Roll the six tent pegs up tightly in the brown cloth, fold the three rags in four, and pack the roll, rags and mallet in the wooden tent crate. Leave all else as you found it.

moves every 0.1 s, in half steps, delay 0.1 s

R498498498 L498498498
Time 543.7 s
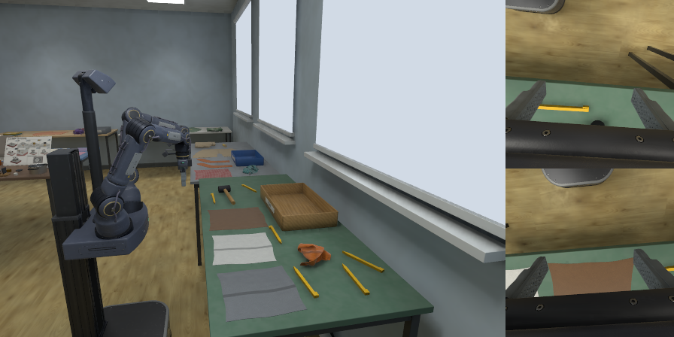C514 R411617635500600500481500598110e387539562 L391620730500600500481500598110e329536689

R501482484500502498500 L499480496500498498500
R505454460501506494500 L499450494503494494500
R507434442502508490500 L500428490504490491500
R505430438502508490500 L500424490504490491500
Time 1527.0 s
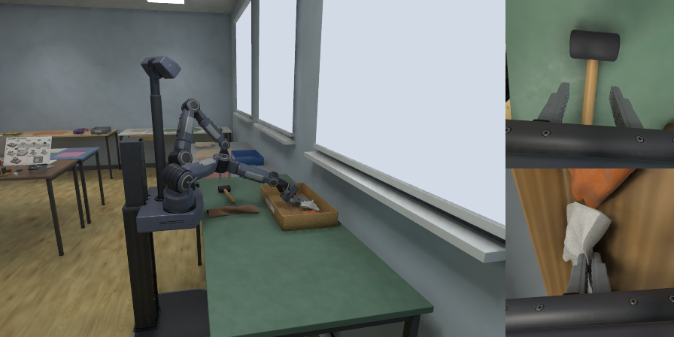C514 R573660675574565515436576486005e455597661 L454643744500600500595500530051e404525730

R489508494
R489508496
R489508496e502494500
R489508496e504486499
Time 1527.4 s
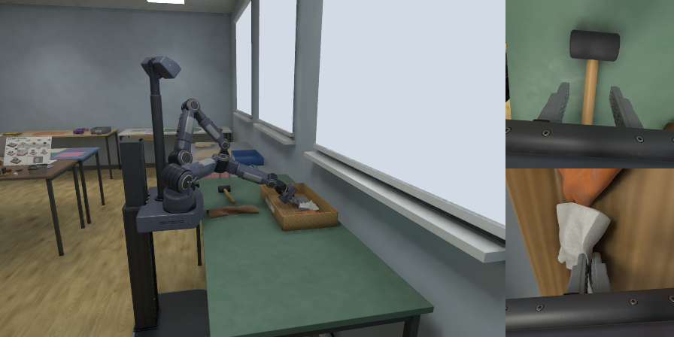C514 R571662674574565515436576486005e454597662 L454643744500600500595500530051e404525730

R491508494502502502500e502492498
R491506496e498504502
R492504497500500500500e498504502
hold
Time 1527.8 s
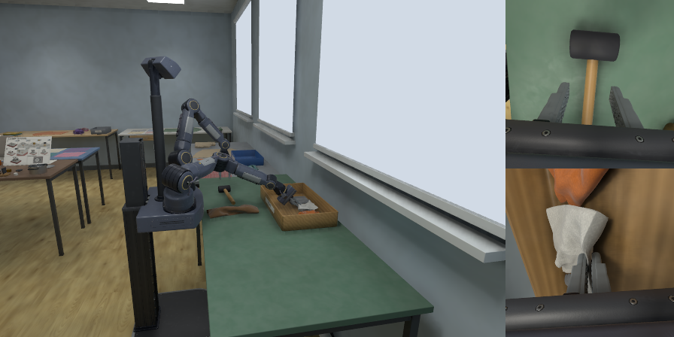C514 R569664674574566515435575487005e454595662 L454643744500600500595500530051e404525730

hold
hold
R495498495
R491500494
R487500496
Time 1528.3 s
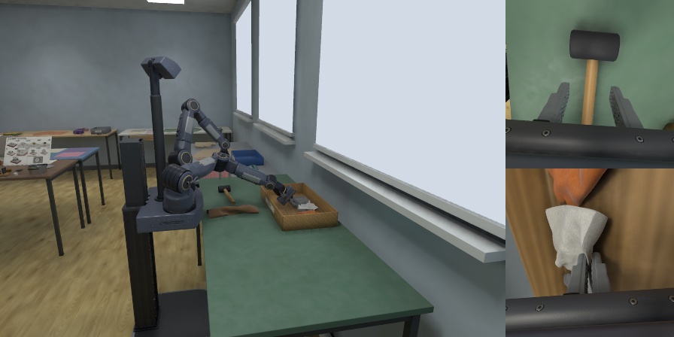C514 R569664674574566515435575487005e453595662 L454643744500600500595500530051e404525730

R488500498502500500500
R492498497
hold
hold
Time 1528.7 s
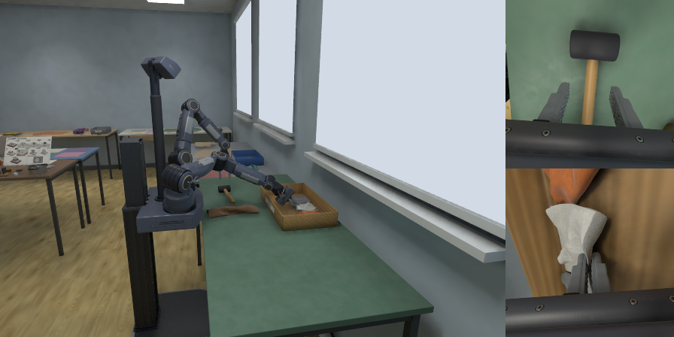C514 R567664673574566515435575487005e452594663 L454643744500600500595500530051e404525730

hold
R498498498500500500510
R498496498500500500518
R498494498
R498494498
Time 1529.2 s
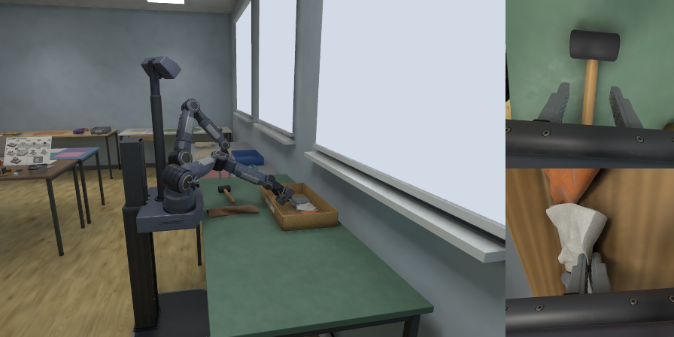C514 R567664673573566515435575487008e452594663 L454643744500600500595500530051e404525730

hold
R496496497
R489490496
R479482494
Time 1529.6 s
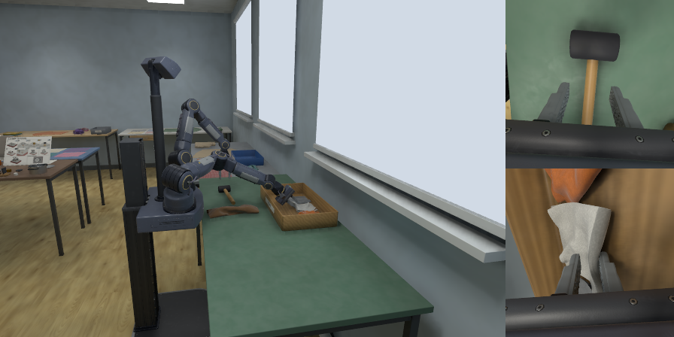C514 R567663673573566515435575487023e452593663 L454643744500600500595500530051e404525730

R475478491
R475476491
R475478491
R477480494
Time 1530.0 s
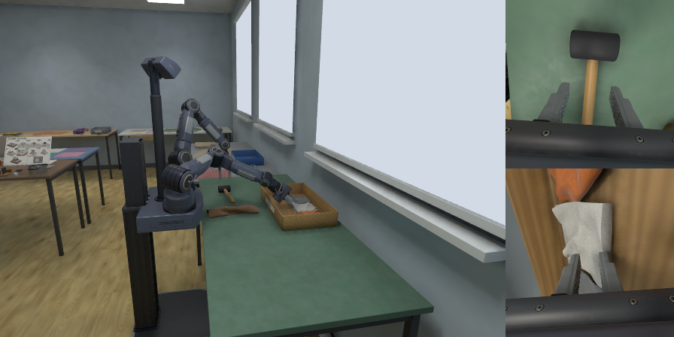C514 R562659672574566515435575487023e447589665 L454643744500600500595500530051e404525730

R485486495
R494494497
hold
hold
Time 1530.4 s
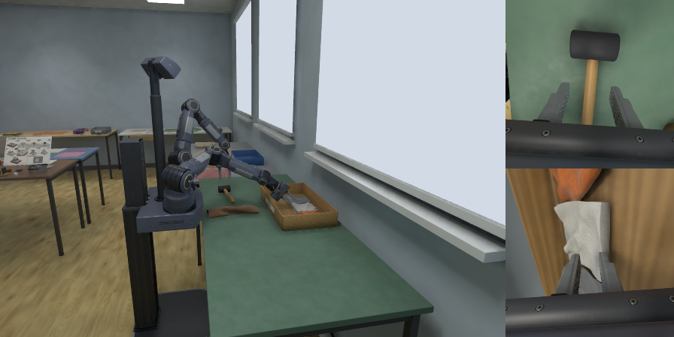C514 R560657672573566515435575487023e444587666 L454643744500600500595500530051e404525730

R498476491498498512522e509480494
R497452481495498526531
R501440474493500529500
R501442470493500527527
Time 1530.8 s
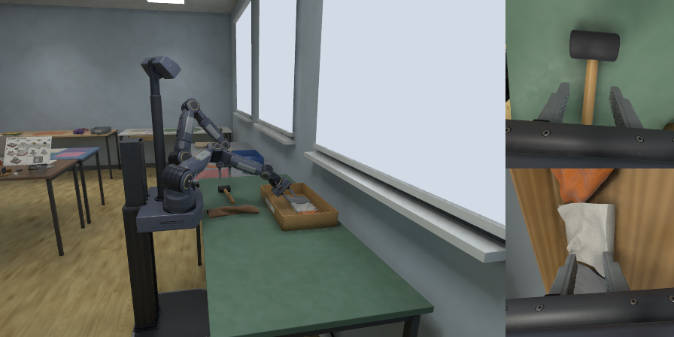C514 R559651670565574514427567485040e446582664 L454643744500600500595500530051e404525730

R504440468495500526500
R504440466495500526505
R506440469495500526500
R506438469495500526506
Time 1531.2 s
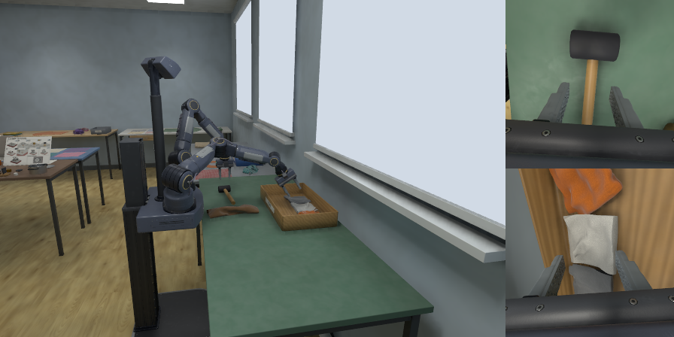C514 R560638664550586511416551482064e453574659 L454643744500600500595500530051e404525730

R504440468496500524500
R504442468494500521500
R502464480497500514500
R499486492
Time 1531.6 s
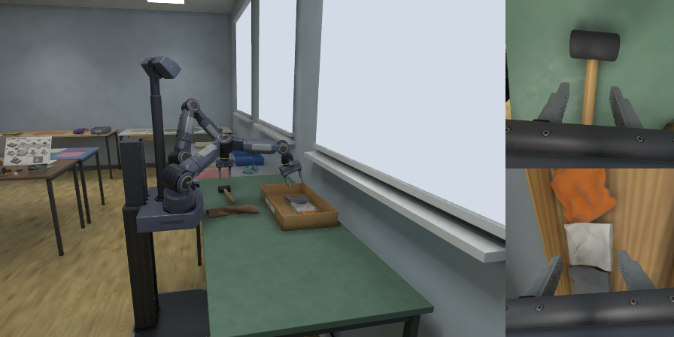C514 R562626657535594507408535481070e462568651 L454643744500600500595500530051e404525730

hold
hold
R498500498500500500500
hold
R488500500498492502500
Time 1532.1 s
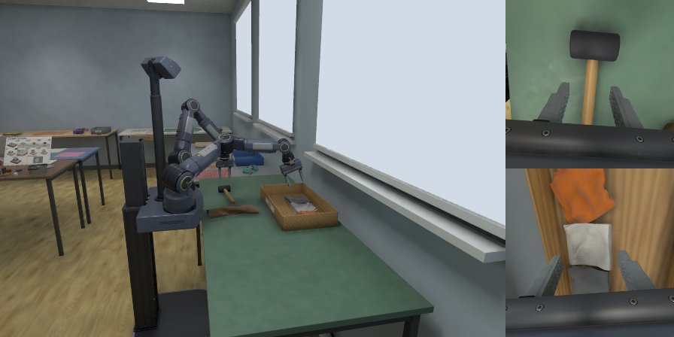C514 R562626657534594507408534481070e464568650 L454643744500600500595500530051e404525730

R469500502493480503500
R454498506491472504503
R450498507491470504500
R450498505491470506504
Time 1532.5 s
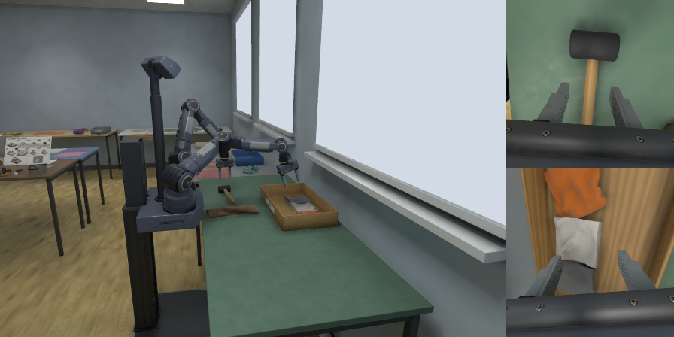C514 R555626659530595507411531466070e460566651 L454643744500600500595500530051e404525730

R448498505491468506500
R450498505491468506500
R448500507491468506500
R450500505491470506503
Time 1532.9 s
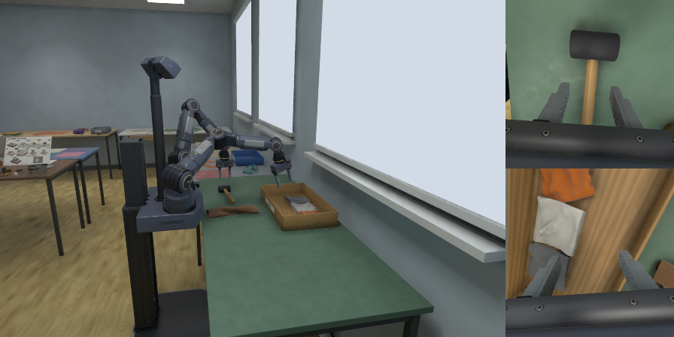C514 R545626660524597507421524444074e453562654 L454643744500600500595500530051e404525730

R450498505491470506500
R450498505491468506500
R450498505489468506500
R450500505491470506503e470496511
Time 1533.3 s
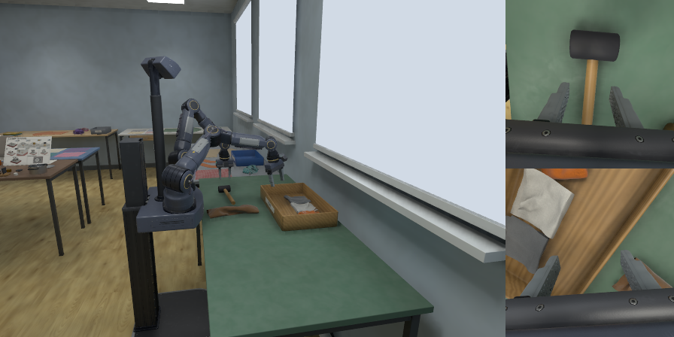C514 R534626662518598505435516425077e447559655 L454643744500600500595500530051e404525730

R448502505493468507500
R449504503493468505500
R447506502495468505500
R445508502497468506500
